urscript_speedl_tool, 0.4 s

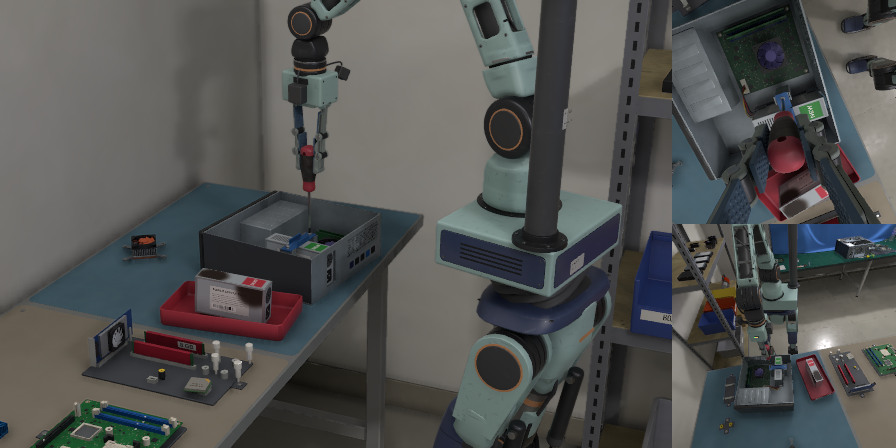R -51 688 1991, -1 100 0, 82 1 -58, 29. Base. Camera 945, 0 38 92, 100 0 0

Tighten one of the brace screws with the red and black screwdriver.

speedl(in_tool([-0.003, -0.003, 0.000, -0.01, 0.00, 2.02]), a=5)
rq_move(219)
set_base([0.000, 0.000, 0.000])
